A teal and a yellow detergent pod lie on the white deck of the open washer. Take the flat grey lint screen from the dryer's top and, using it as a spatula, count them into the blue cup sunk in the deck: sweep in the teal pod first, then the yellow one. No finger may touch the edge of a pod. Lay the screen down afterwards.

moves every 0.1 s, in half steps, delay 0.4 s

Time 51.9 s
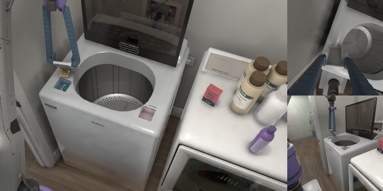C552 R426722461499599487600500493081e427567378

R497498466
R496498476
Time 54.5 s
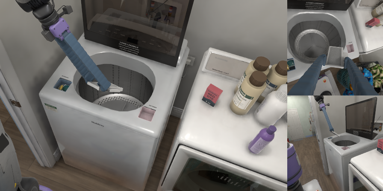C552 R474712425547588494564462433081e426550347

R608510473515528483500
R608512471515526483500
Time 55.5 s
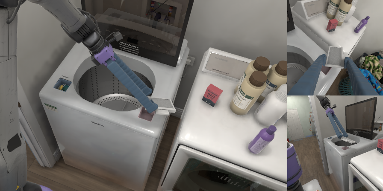C552 R531720411564576491515476404081e444555355

R603518463517510483500
R601520463517508483500
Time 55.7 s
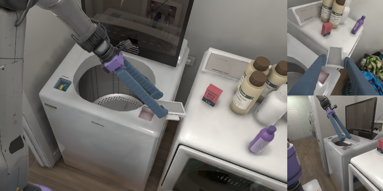C552 R539721408566575493511481402081e446555355

R594528466513506483500
R578538473509506485500
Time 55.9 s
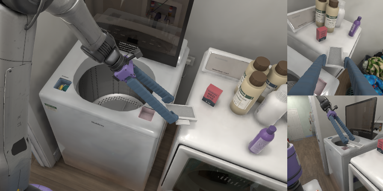C552 R551723405569572496506488401081e452556354

R553550484
R529554490502502496500
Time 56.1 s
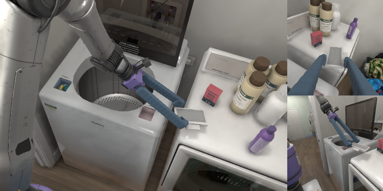C552 R565726400574567498501495400081e461559357

R511542493
R504526496
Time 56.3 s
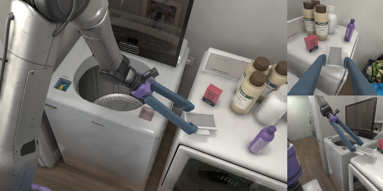C552 R574730397577564499499499400081e468564361

R500510496
R500502498
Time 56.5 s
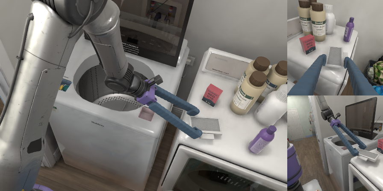C552 R577736397578562499498500400081e474569366

hold
hold
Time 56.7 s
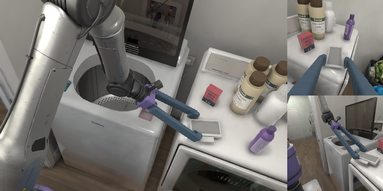C552 R578740396578562499498500400081e476571369

hold
R500496498500500500529
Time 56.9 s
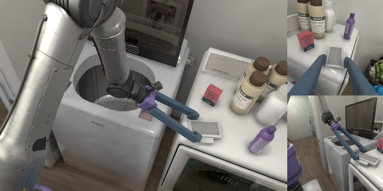C552 R578740396578562499498500400081e476571369

hold
hold
hold
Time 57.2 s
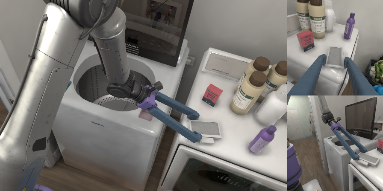C552 R578740396578562499498500400081e476571369

hold
R498488498
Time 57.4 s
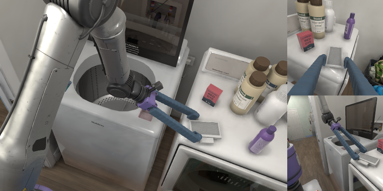C552 R578740396578562499498500400099e476571369

R494476499
R484454499
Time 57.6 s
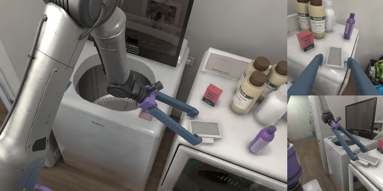C552 R578740396578562499498500400110e476571369

R474436500500500502500
R458426497500500506500
R446424498501500508500
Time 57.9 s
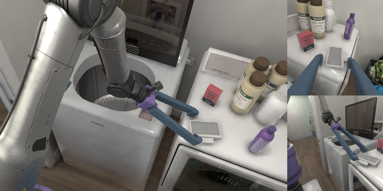C552 R578740396578562499498500400110e476571368

R442430501501500510500
R448442500499500510500
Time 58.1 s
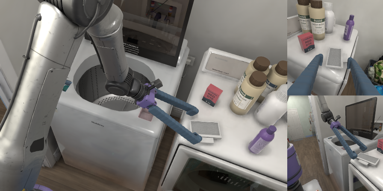C552 R575734396578562499498500400110e470565362

R464458499
R478474502500502504500
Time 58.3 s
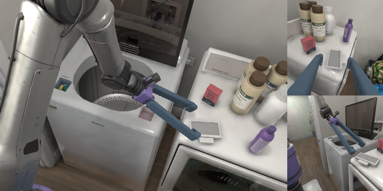C552 R570726396577564499499500400110e463559354

R492488501
hold
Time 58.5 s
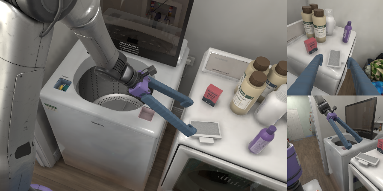C552 R564719396574567500499501400110e456554347

hold
hold
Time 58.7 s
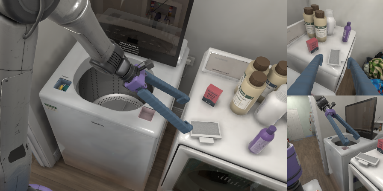C552 R561715396573568499499500400110e455553345

hold
hold
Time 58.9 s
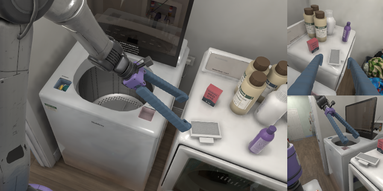C552 R560714396573569499498500400110e453552344

hold
hold
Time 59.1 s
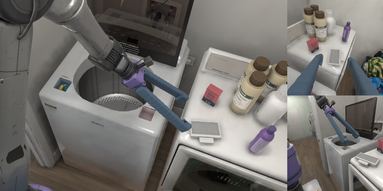C552 R560714396573569499498500400110e454552344

hold
hold
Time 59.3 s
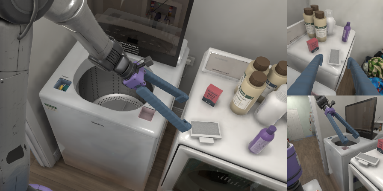C552 R560714396573569499498500400110e454552344

hold
hold
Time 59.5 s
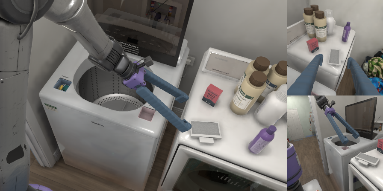C552 R560714396573569499498500400110e454552344

hold
hold
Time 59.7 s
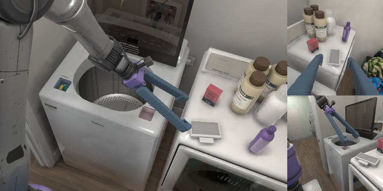C552 R560714396573569499498500400110e454552344

done
